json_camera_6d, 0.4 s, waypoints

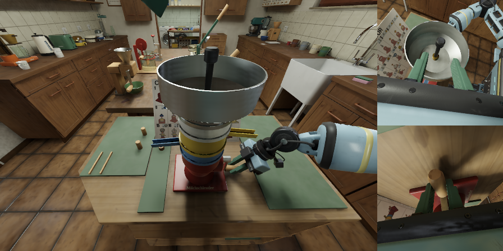R 175 167 498, -56 61 56, 0 67 -74, 24. L -44 -170 174, 77 38 51, 17 65 -74, 44. Base. Head 0 42. Camera 1289, 0 -74 -67
{"right": {"position": [0.175, 0.167, 0.498], "rotation": [0.827, 0.415, 0.380, 0.002, 0.673, -0.740], "gripper": 0.024}, "left": {"position": [-0.044, -0.170, 0.174], "rotation": [0.616, -0.659, -0.432, 0.174, 0.648, -0.742], "gripper": 0.044}, "base": [0.000, 0.000, 0.000], "head": [-0.001, 0.732]}

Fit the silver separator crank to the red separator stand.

{"right": {"position": [0.175, 0.167, 0.497], "rotation": [0.827, 0.413, 0.382, 0.005, 0.674, -0.738], "gripper": 0.038}, "left": {"position": [-0.044, -0.170, 0.174], "rotation": [0.616, -0.659, -0.432, 0.174, 0.648, -0.741], "gripper": 0.044}, "base": [0.000, 0.000, 0.000], "head": [-0.001, 0.731]}
